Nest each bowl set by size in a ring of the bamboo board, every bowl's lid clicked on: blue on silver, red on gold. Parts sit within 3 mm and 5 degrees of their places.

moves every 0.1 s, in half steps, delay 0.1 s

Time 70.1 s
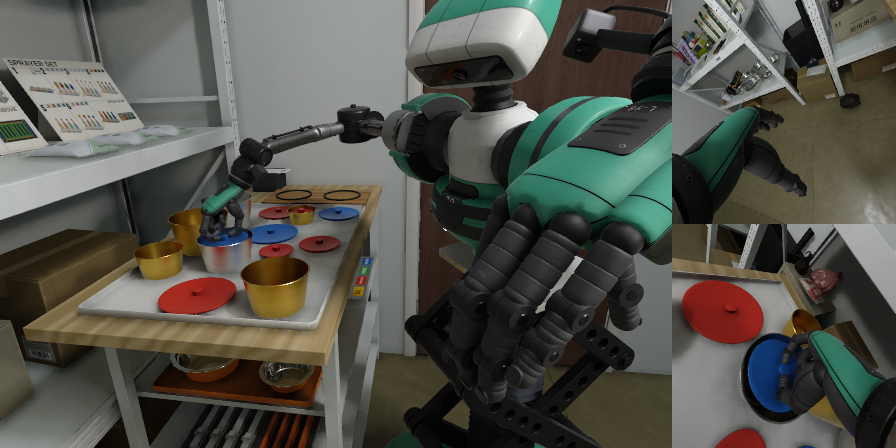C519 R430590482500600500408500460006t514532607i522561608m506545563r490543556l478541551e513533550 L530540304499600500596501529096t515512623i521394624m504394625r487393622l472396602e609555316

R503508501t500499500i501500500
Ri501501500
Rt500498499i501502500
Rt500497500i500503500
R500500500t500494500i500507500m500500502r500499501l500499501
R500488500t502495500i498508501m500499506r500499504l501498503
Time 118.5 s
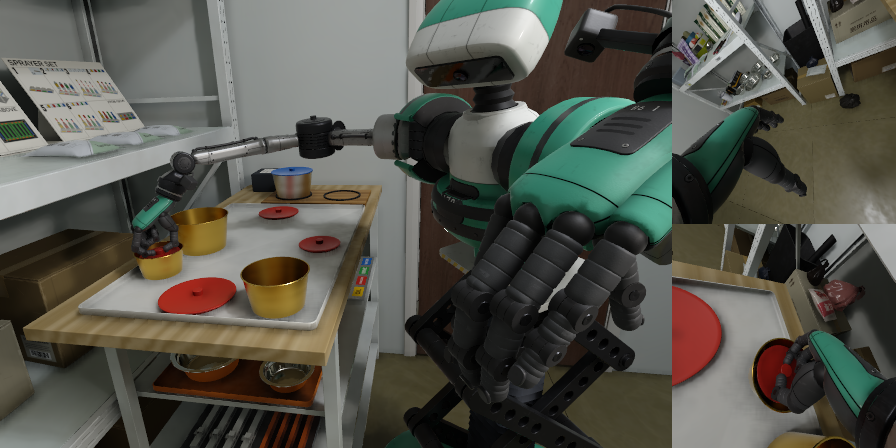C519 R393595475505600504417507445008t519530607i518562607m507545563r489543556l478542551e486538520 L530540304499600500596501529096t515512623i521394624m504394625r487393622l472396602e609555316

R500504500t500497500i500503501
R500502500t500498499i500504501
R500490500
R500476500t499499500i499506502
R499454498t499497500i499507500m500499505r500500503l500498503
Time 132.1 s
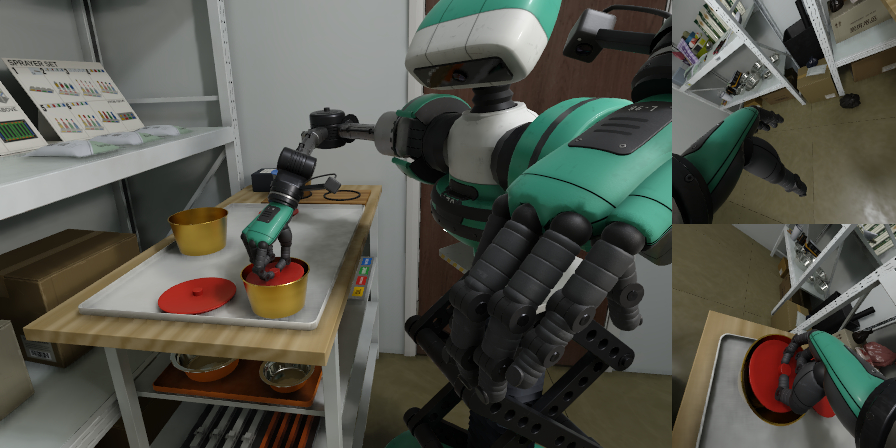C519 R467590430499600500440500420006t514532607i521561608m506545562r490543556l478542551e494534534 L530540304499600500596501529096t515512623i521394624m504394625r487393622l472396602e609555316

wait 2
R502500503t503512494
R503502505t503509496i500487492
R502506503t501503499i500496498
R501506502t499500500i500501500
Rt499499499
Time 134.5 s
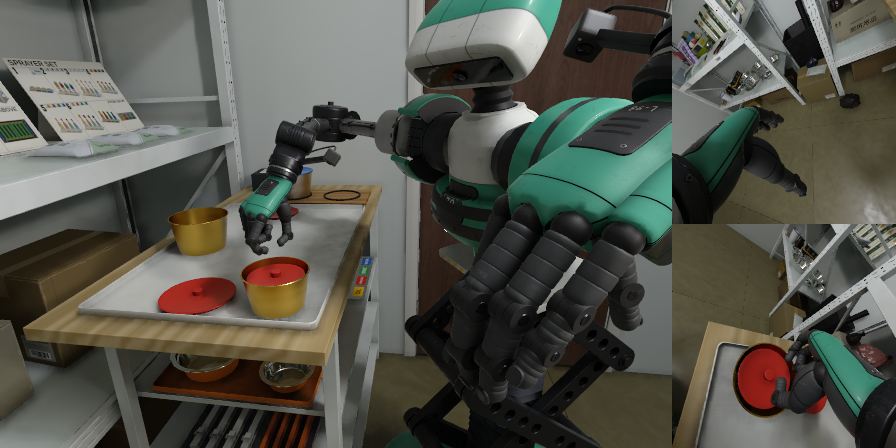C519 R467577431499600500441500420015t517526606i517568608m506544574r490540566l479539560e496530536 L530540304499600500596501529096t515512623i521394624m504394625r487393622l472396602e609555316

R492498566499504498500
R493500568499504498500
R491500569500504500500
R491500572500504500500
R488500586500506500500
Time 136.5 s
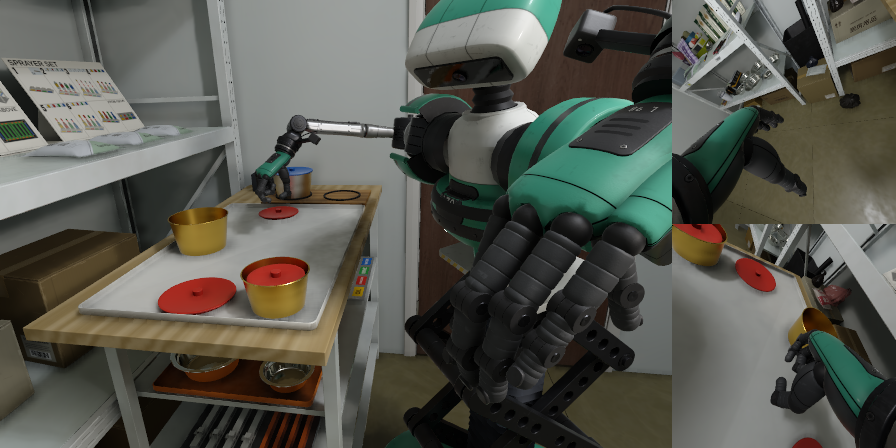C519 R454581535499600499424498435015t517526606i517568608m506544574r490540566l479539560e553543561 L530540305499600500596501529096t515512623i521394624m504394625r487393622l472396602e609555316

R486514614502506499500e488500501
R486518614503508501500e481500501
R484522612501508502500
R484526612501508502500
R484534608500508500500
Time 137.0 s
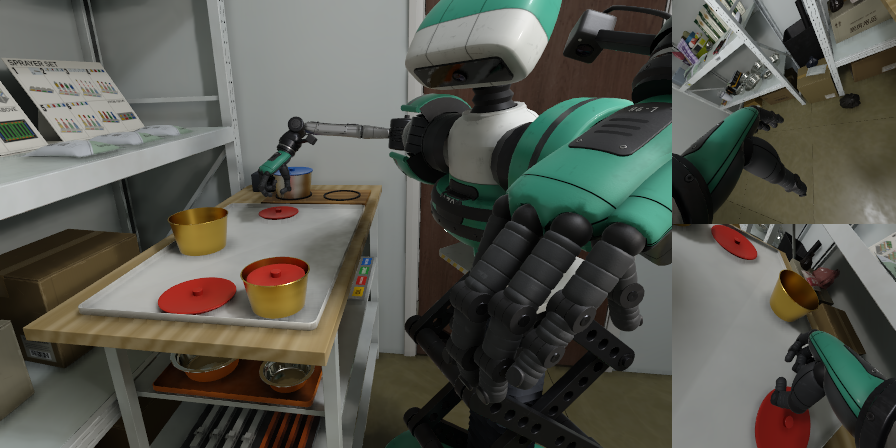C519 R450586564499600499420498440015t517526606i517568608m506544574r490540566l479539560e547543561 L530540304499600500596501529096t515512623i521394624m504394625r487393622l472396602e609555316

R487544598500508500500
R491548572501506502500
R493546543503504501500
R497528517
R499510506
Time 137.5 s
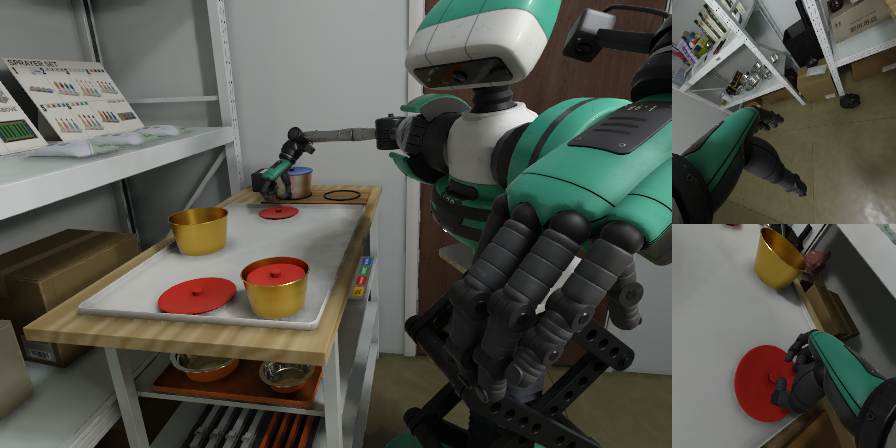C519 R448597583499600499417498444015t517526606i517568608m506544574r490540566l479539560e539541560 L530540305499600500596501529096t515512623i521394624m504394625r487393622l472396602e609555316

hold
hold
hold
R502520499
R502538499t500503500i500497500
R499542498t500505500i500495500
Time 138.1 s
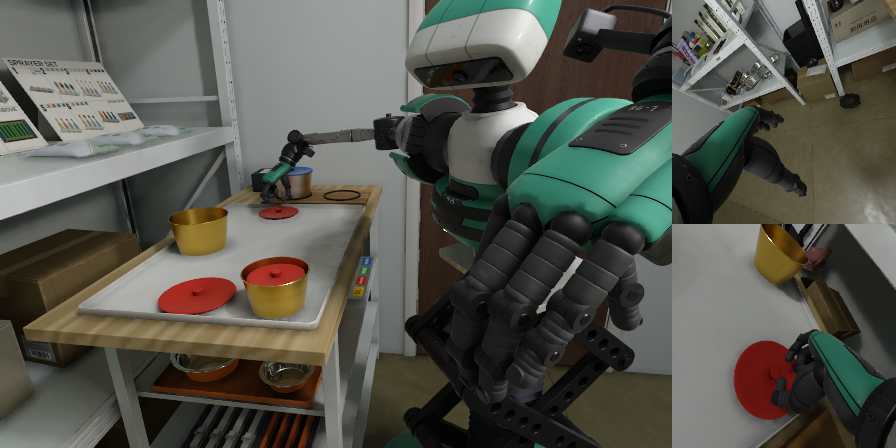C519 R448600583499600499417499444015t517526606i517568608m506544574r490540566l479539560e538542560 L530540304499600500596501529096t515512623i521394624m504394625r487393622l472396602e609555316

R499532498
R500518500i500495500
Rt500502500i500498500
R501502502t500498500i500499500
Rt501501498i501497498m500500499r500500499l500500498
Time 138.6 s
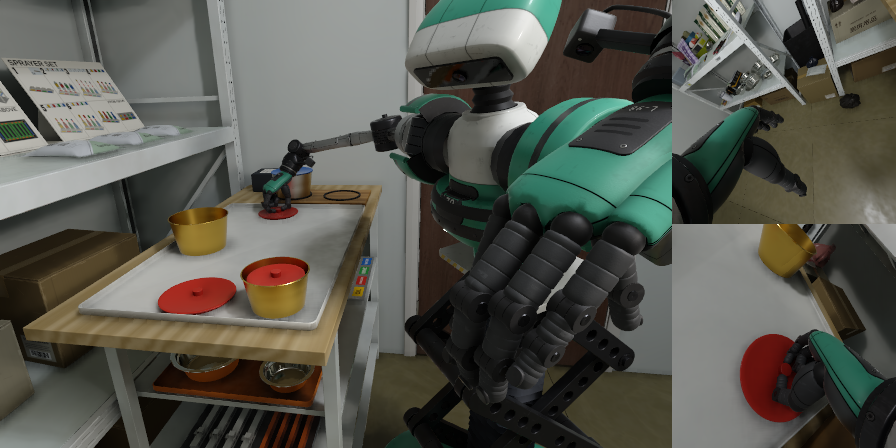C519 R447605583499600499417499444009t517530607i518563608m506544574r490540566l479539560e537542560 L530540304499600500596501529096t515512623i521394624m504394625r487393622l472396602e609555316

Rt501505497i501494497m500500497r500500497l501500497
R500496500
R501476497t500507498i501493498m500500497r500500497l501501497
R502450492500498500500m500500497r500500497
R504428471500496500500m500500497l500500498
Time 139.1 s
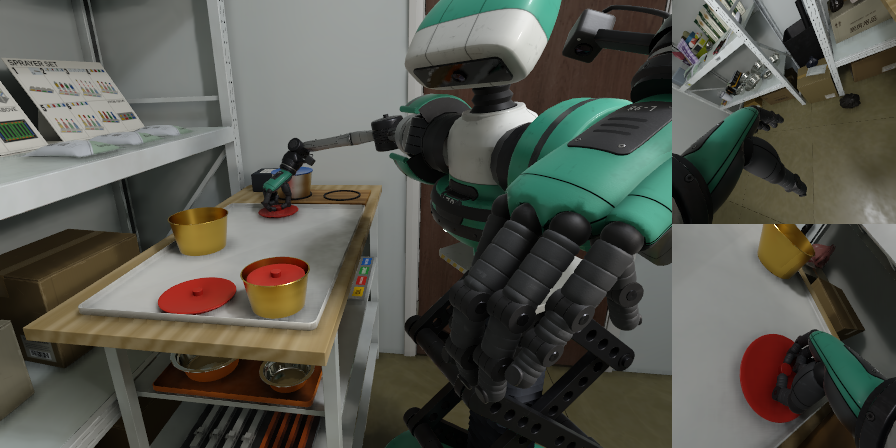C519 R448601582499600499417499444007t518531606i518562607m507544569r490540561l479540555e539541560 L530540305499600499596501529096t515512623i521394624m504394625r487393622l472396602e609555316

R508420444500494500500i501492497m500500497r500500497l500500498e537506504
R511426420500494500500e547510505
R512440404500494500500m500500497r500501497l500501498
R514456396499492498500
R513466392499492498500m500500497l500501498
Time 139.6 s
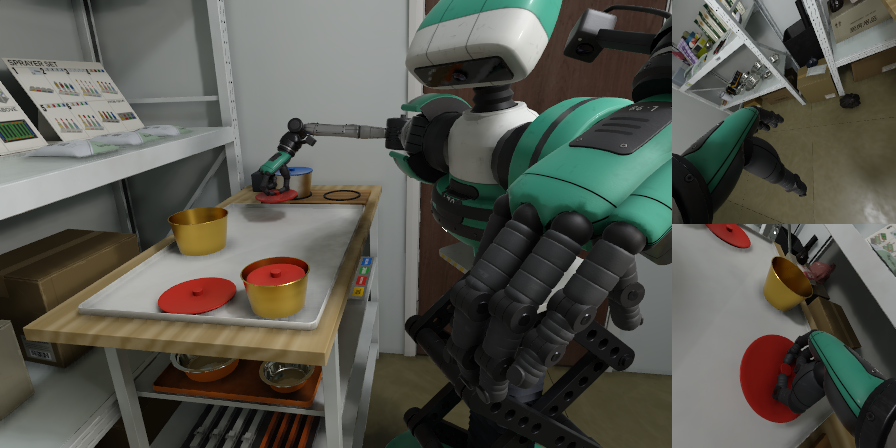C519 R450584562498600500420498440006t518531606i518561608m507544565r490541558l479540552e549543561 L530540305499600500596501529096t515512623i521394624m504394625r487393622l472396602e609555316

R514472389499492498500t501506497m500501498r499501499
R516476388497492499500e513504501
R516480388498492501500e509506499
R514484386498494501500t500506497r500501499l500501500
R514486386499494498500
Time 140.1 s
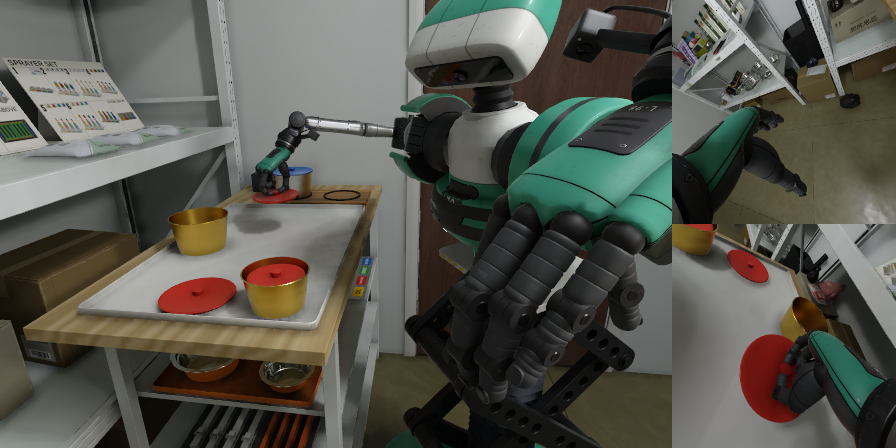C519 R454578533498600500424498434007t518532606i518562608m507545563r490542557l478541551e553543561 L530540305499600499596501529096t515512623i521394624m504394625r487393622l472396602e609555316

R514486386499492498500
R514490386500492500500
R516492388498492501500e474498501
R516492388498494501500
R516494388500494500500
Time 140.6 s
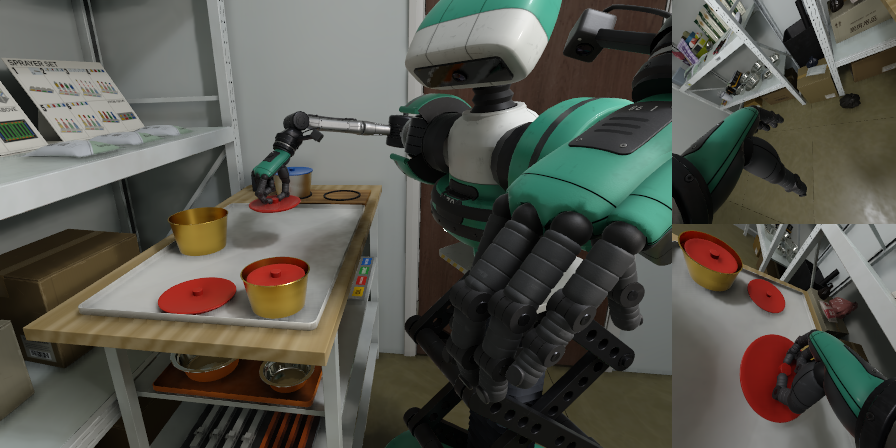C519 R457576504498600499429498430007t518532606i518562608m507545563r490542556l478542551e547541561 L530540304499600499596501529096t515512623i521394624m504394625r487393622l472396602e609554316

R516496385500492500500
R514496386500492500500
R514496386498494501500
R514498386500494500500
R514500386500494500500
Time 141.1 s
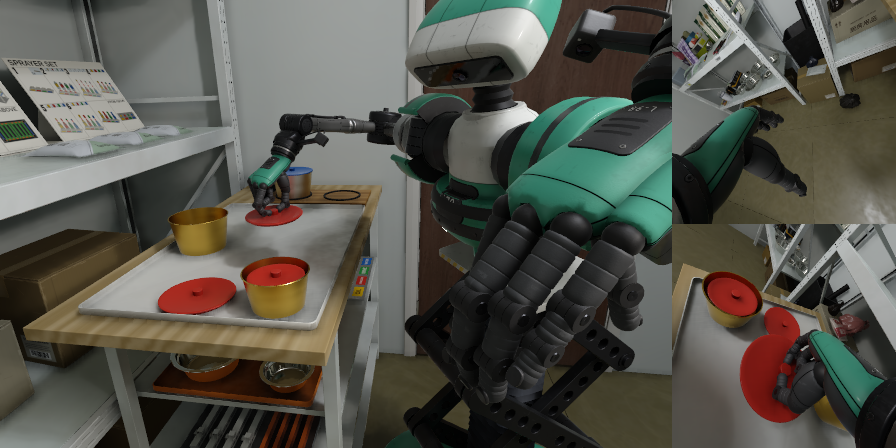C519 R461575475499600499433499426007t518532606i518562608m507545563r490542556l478542551e530537558 L530540305499600499596501529096t515512623i521394624m504394625r487393622l472396602e609554316

R514500386498492501500
R516500388498492501500
R516498388498494501500e410478445
R516498388500494500500
R513498392499494503500
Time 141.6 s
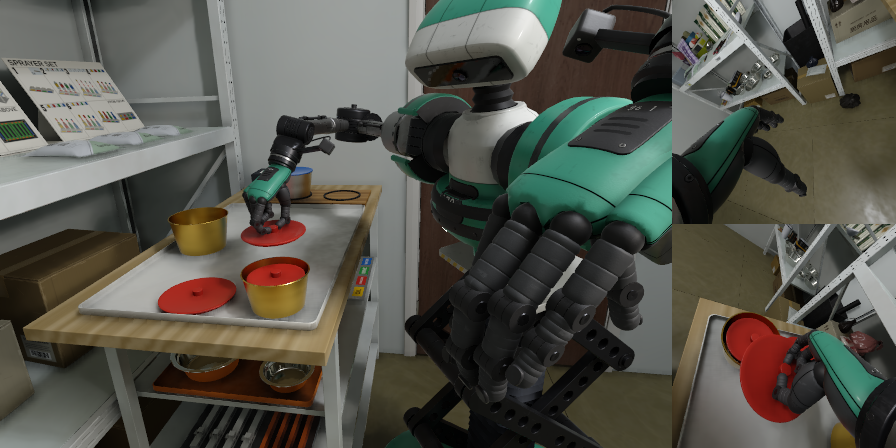C519 R465575445499600499438499421007t518532606i518562608m507545563r490542556l478542551e506532546 L530540305499600499596501529096t515512623i521394624m504394625r487393622l472396602e609554316

R513500409499494503500
R511500434498496501500
R504498466
R500498490
hold
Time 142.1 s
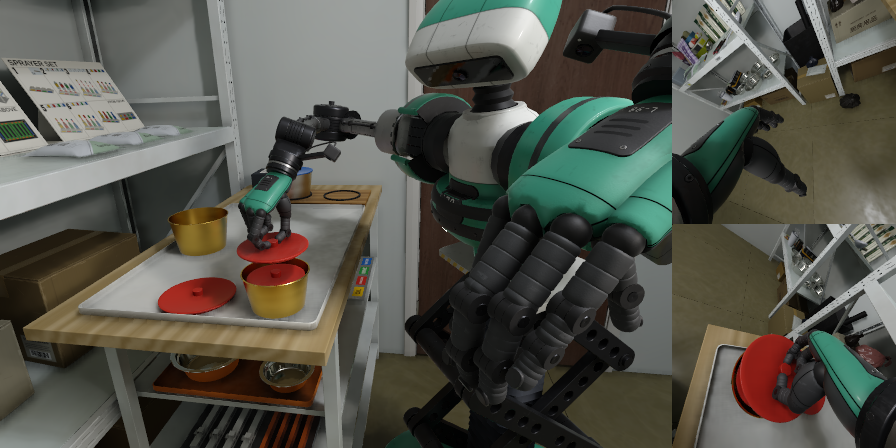C519 R467575430499600499441498420007t518532606i518562608m507545563r490542556l478542551e495530535 L530540304499600500596501529096t515512623i521394624m504394625r487393622l472396602e609554316

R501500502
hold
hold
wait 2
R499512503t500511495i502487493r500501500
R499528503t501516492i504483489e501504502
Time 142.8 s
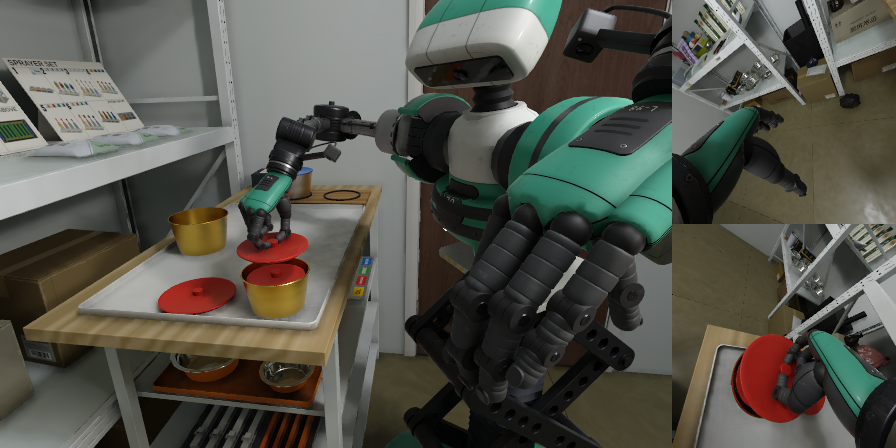C519 R467576431499600499441498420007t518532606i518561608m507545563r490543556l478542551e496530535 L530540304499600500596501529096t515512623i521394624m504394625r487393622l472396602e610554316

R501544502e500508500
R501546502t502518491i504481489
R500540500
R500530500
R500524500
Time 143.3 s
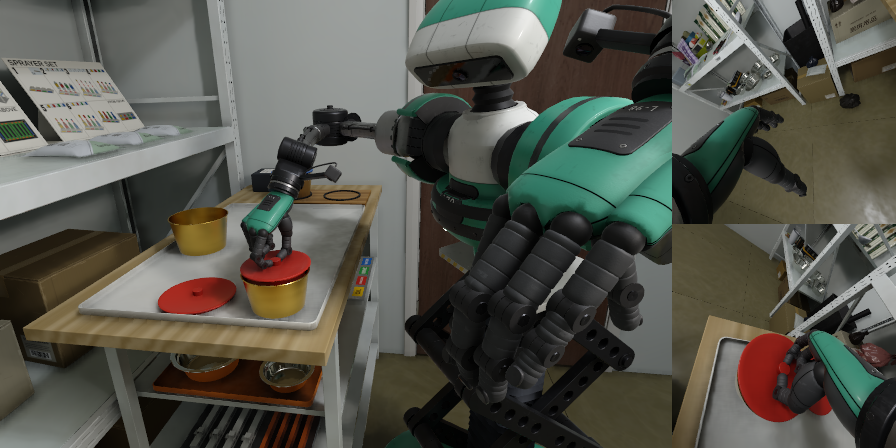C519 R467586431499600499441498420000t518540603i520551603m507545563r490543556l478542551e495533535 L530540305499600500596501529096t515512623i521394624m504394625r487393622l472396602e609554316

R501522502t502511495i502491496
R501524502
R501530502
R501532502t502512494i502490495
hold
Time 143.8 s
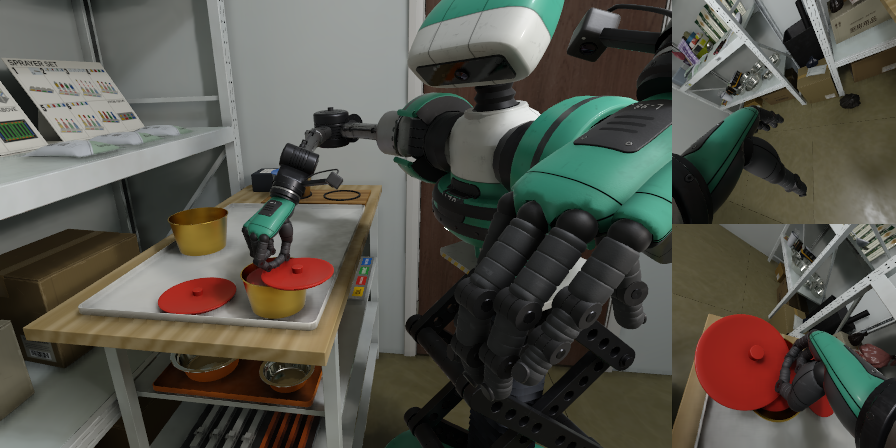C519 R467587431497600497441496420000t518540602i520551603m507545563r490543556l478542551e496534536 L531540305499600499596501529096t515512623i521394624m504394625r487393622l472396602e610554316

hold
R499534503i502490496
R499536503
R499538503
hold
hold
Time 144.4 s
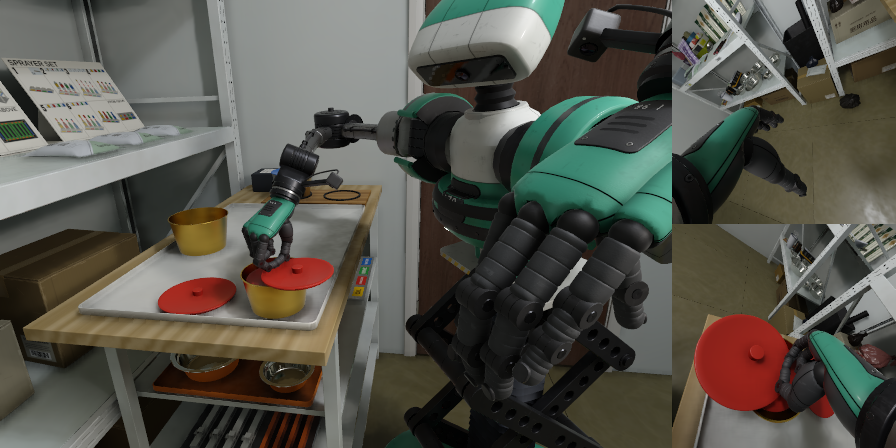C519 R467587430497600496441495420000t518540602i520551602m507545563r490543556l478542551e496534536 L531540305499600499596501529096t515512623i521394624m504394625r487393622l472396602e610555316

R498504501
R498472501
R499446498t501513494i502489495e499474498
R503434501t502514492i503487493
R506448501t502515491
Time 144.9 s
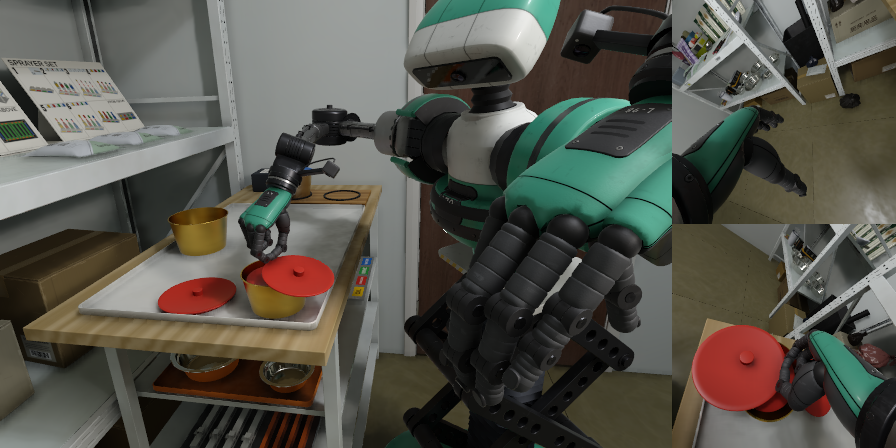C519 R466579431499600498441498420000t518541604i520551605m507545563r490543556l478542551e496531535 L530540304499600500596501529096t515512623i521394624m504394625r487393622l472396602e609555316

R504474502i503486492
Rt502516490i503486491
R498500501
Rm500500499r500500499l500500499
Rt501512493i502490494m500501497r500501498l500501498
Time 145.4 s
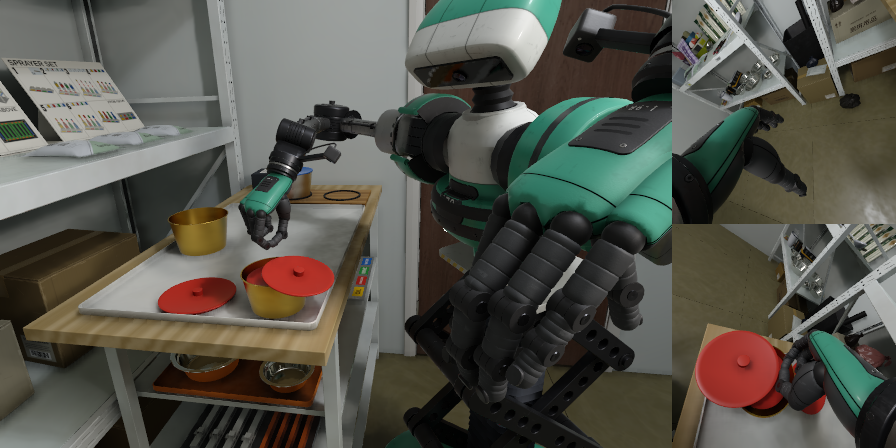C519 R467576431499600499441498420000t518541605i520550606m507545563r490543556l478542551e496530535 L530540304499600500596501529096t515512623i521394624m504394625r487393622l472396602e609555316

Rt501507495i502494496m500500498
R505500497501508502500t501504497i501498498m500499500r499500500l500499500
R513500494503520505500t500494500i500509501m500497504r500498504l502497503
R518500490505528507500t499484501i498519502m500499512r500497508l501497507
R520500486504534509500i498519502r500498509
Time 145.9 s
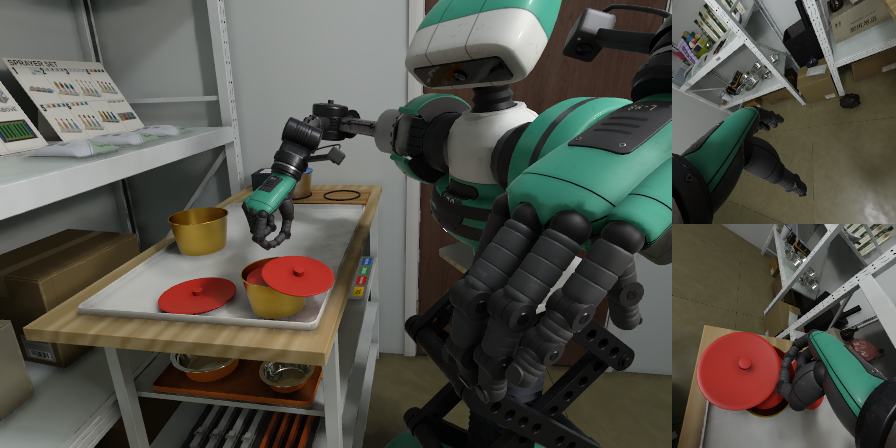C519 R469576430497600500432498427002t518534606i519560607m507543566r490541559l479540553e494529533 L530540305499600499596501529096t515512623i521394624m504394625r487393622l472396602e609555316

R520500486504536509500t499488502i498512500m499501508r500499506l500499504
R523500487502536511500t500495500i499504500r500499503
R521502488502536511500t500498500i499500500r500500502l500500502
R523504487501536509500t500500499l501500502e472482444
R521504485501536509500t500501500
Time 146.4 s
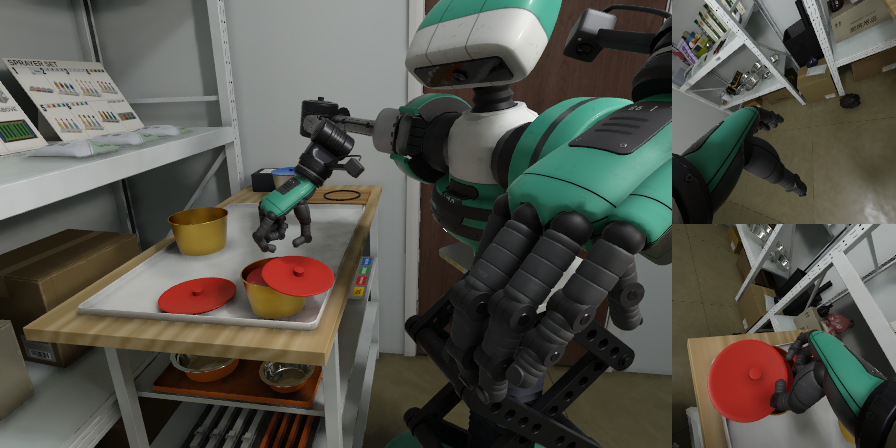C519 R474576427490599504413493452019t517523606i517571608m506544574r490540566l478539558e487526521 L530540305499600499596501529096t515512623i521394624m504394625r487393622l472396602e609555316

R523504487501536509500
R520504486501536512500t500501500i500499500l500500501
R519506489501536512500
R518510490501536512500e483486425
R513514491500534510500e491476426
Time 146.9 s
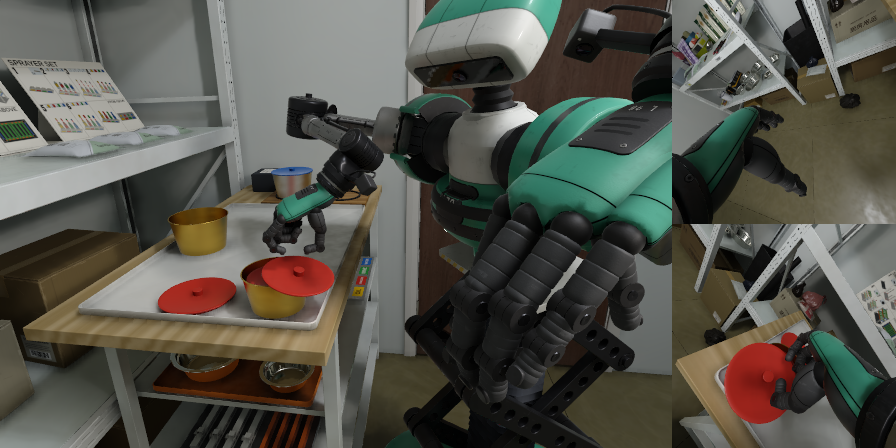C519 R479578424484598508403485482018t517524606i517570608m506544574r490540566l479539560e481523504 L530540304499600499596501529096t515512623i521394624m504394625r487393622l472396602e609555316

R508512494498524508500e497476449
Re500490476
hold
hold
hold
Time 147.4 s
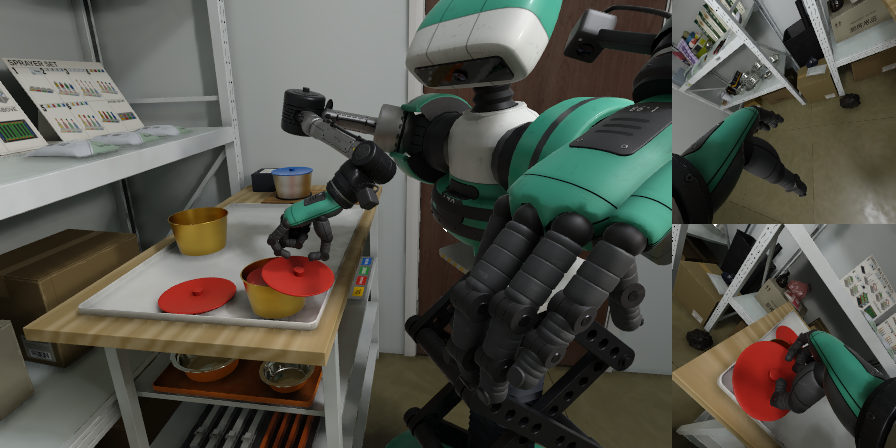C519 R480580423481598510402482492018t517524606i517570608m506544574r490540566l479539560e481520497 L530540305499600499596501529096t515512623i521394624m504394625r487393622l472396602e609555316

hold
R498516501e502492496
R495534503500498500500t500502500i500497500e502490496
R495540503t501504500i501495500e499496498
R495532503i501495500
R497518502t500503500i500495500
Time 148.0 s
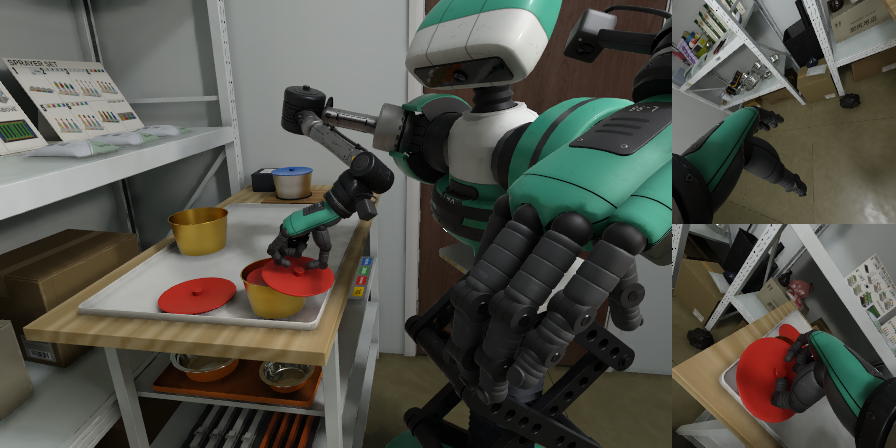C519 R479586423481598510402482491013t517527606i517566608m506544574r490540566l479539560e481520496 L530540304499600500596501529096t515512623i521394624m504394625r487393622l472396602e609555316

Rt500502500i500495500
R501502502t499497500i500495500
Ri501495500
Ri501495500
R500500500t500503499i500498499r500500499
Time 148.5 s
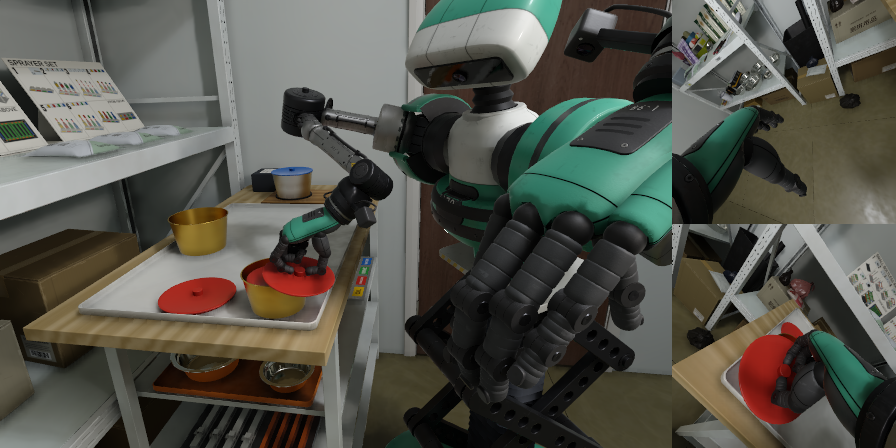C519 R479587424481598509402482492011t517525606i518560608m506543574r490540566l479539560e481520496 L530540304499600500596501529096t515512623i521394624m504394625r487393622l472396602e609555316

R503490501t501507498i501497497m500500497r500500497l500501498
R501478502t501509497i501495496l501500497
R500468500m501500497r500500497l501501497
R499468498t500506498i501491496m501500497r500500497l501501497
R500480500m500500497r500500497
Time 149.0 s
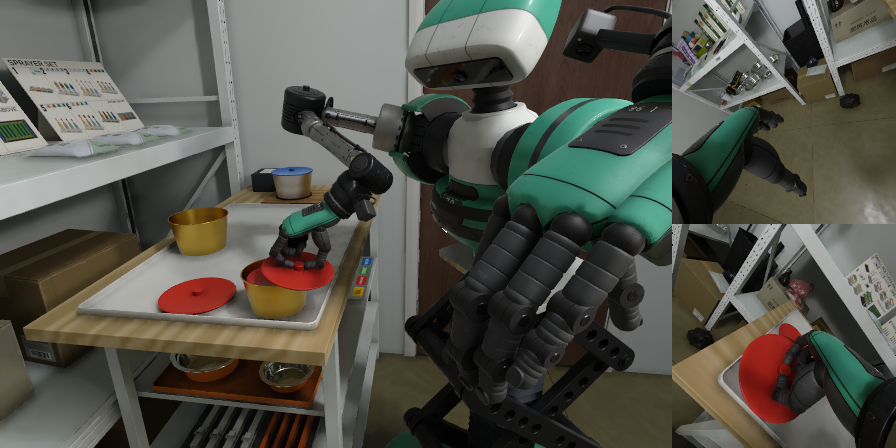C519 R479583424481598509402482491007t518531606i518561607m506544571r490540563l479540556e481518498 L530540304499600500596501529096t515512623i521394624m504394625r487393622l472396602e609555316

R500492500i502491497m500500497r500500497l500500498
hold
Rm500500497r500501497l500500498
R500496500501500497500
R493484505497500492500i501491495m500500497r500501498l500501498
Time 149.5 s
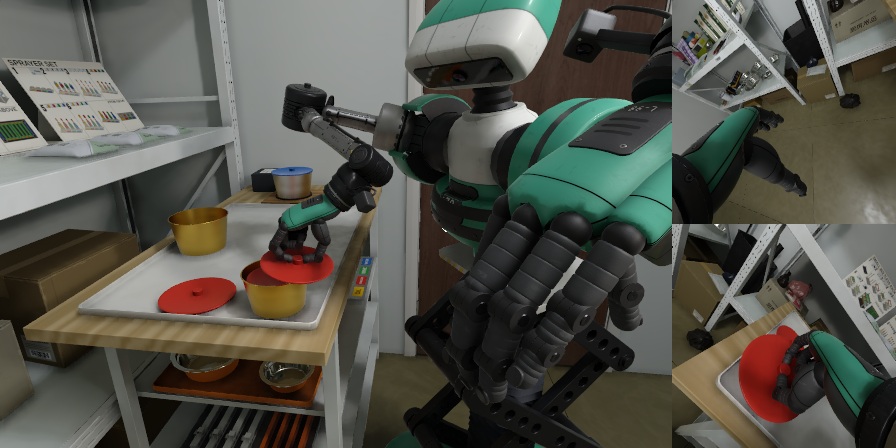C519 R479581424481598510402482491006t518531606i519561609m507544566r490541558l479540553e481518498 L530540304499600500596501529096t515512623i521394624m504394625r487393622l472396602e609555316

R484472508494500487500
R464470522490500485500m500501498r500501499e516494569
R446476534490502485500
R445486537490502485500
R459496528492502484500r499501499l500501499
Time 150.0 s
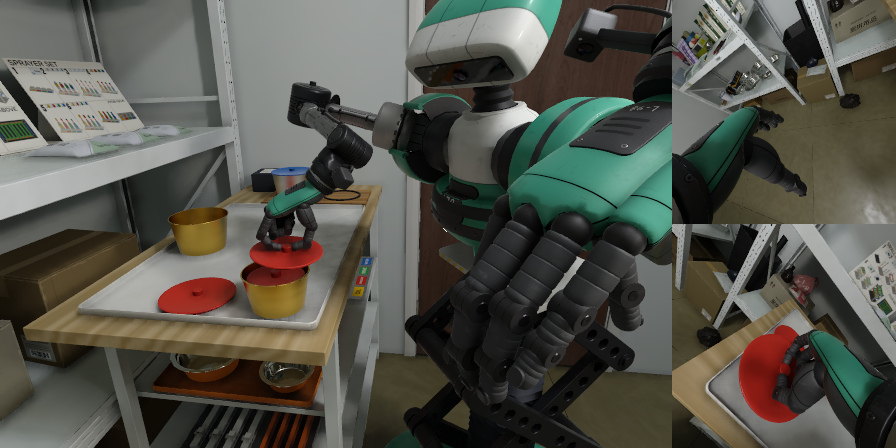C519 R471575428492600503401492493007t518531606i519561608m506545563r490542557l478541552e485518514 L530540304499600500596501529096t515512623i521394624m504394625r487393622l472396602e610554316

R476498514
R491498504498500497500
hold
hold
hold
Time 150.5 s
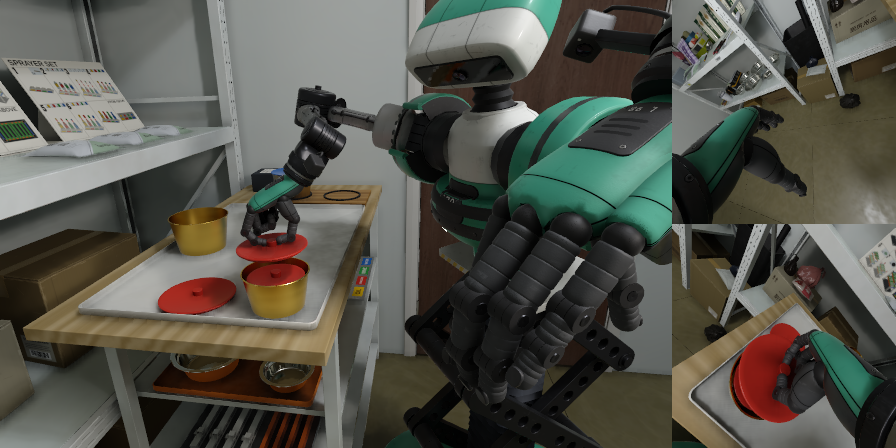C519 R467575431498600500400498493007t518531606i519561608m506545563r490543556l478542551e487520518 L530540304499600500596501529096t515512623i521394624m504394625r487393622l472396602e610554316

hold
R501514502t500507496i502487492
R503530501t500508496i502486492
R501544502
R501548502i499487493
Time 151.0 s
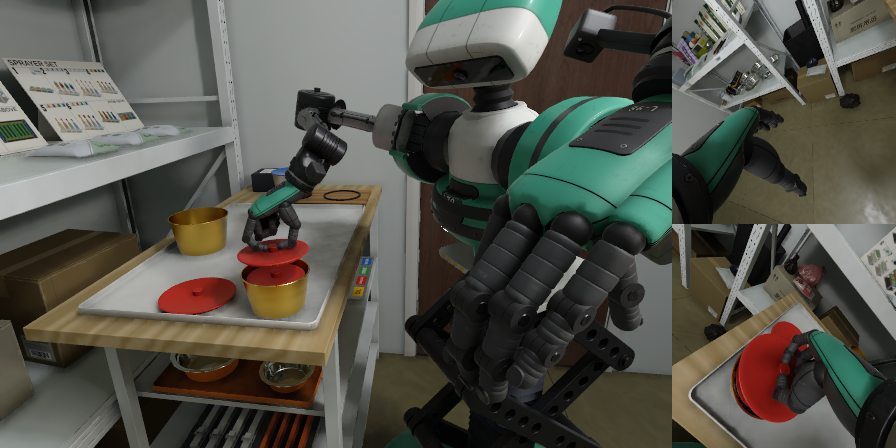C519 R467580431498600500400498493006t517531606i522560608m506545563r490543556l478542551e486522518 L530540304499600500596501529096t515512623i521394624m504394625r487393622l472396602e609554316

R501542502
R503530501e497506492
R502522499
R500522500
R500524500
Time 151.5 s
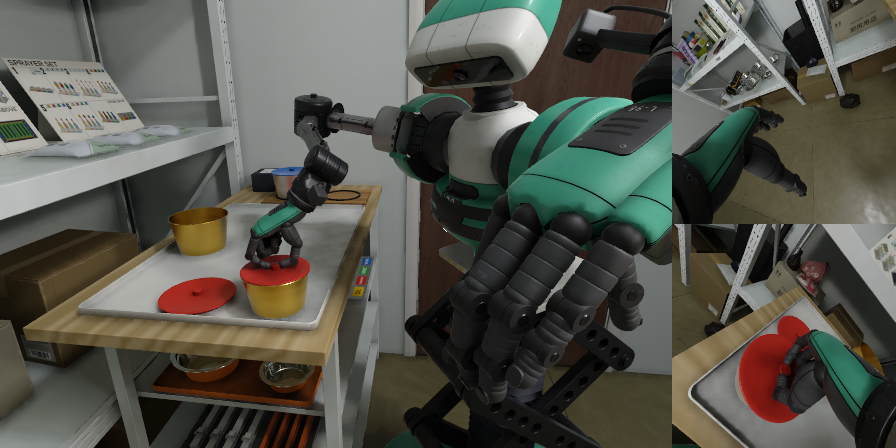C519 R467587431497600500400497493007t517531606i518561608m506545563r490543556l478542551e485525517 L530540305499600500596501529096t515512623i521394624m504394625r487393622l472396602e609554316

R501530502
R501530502t501509495i502488494
hold
hold
hold
R500512500t501511496i503485494
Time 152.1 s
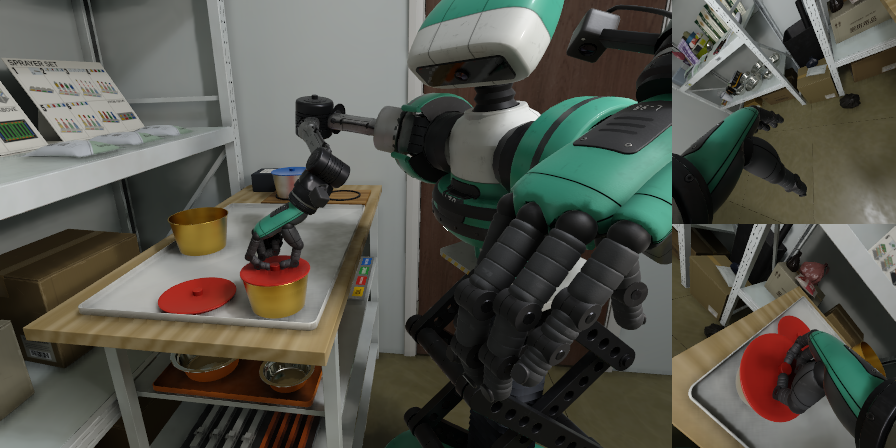C519 R467588431496600499400496493006t517532605i518562607m506545563r490543556l478542551e485525517 L531540305499600499596501529096t515512623i521394624m504394625r487393622l472396602e610555316

R500496500t502515494i504482492
R500480500t502515493i504481491
R499464503t502516491
R495440511i504482488
R487426521e520470530 Le500498500
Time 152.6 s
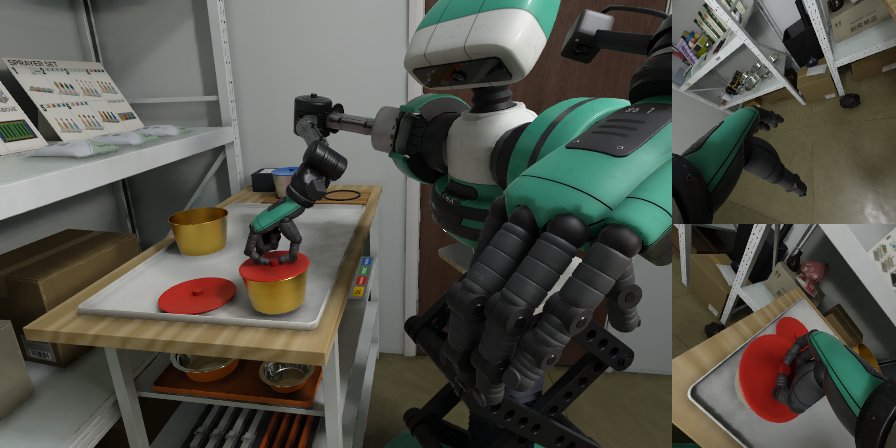C519 R467582432498600500400498493006t518531606i518561609m506545563r490543556l478542551e486523519 L530540304499600500596501529096t515512623i521394624m504394625r487393622l472396602e609555316

R472422536500498500500e528476549
R458432553e537488557
R450444565499498498500e542500566
R448456569499498498500e543508563
R445464572e542512558
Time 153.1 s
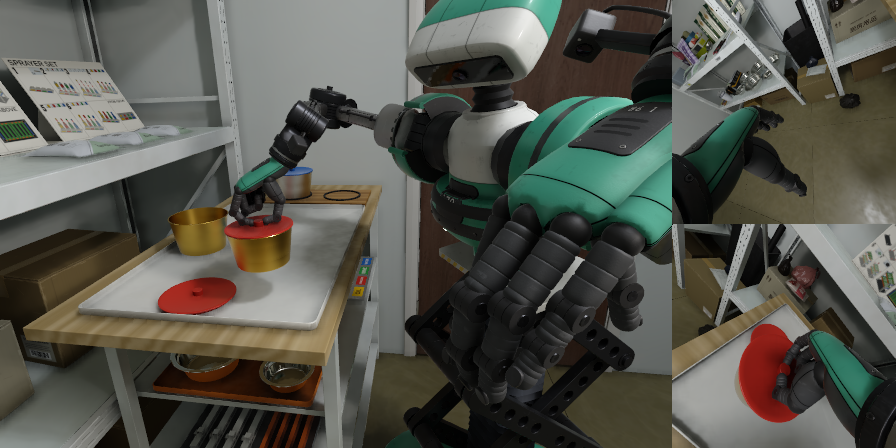C519 R457566445498600500400498492006t518531606i518561608m506545563r490543556l478542551e496521533 L530540305499600500596501529096t515512623i521394624m504394625r487393622l472396602e610554316

R444472574500498500500e541514550
R443474575500498500500
R444480577
R441482577500498500500
R441488577500496500500
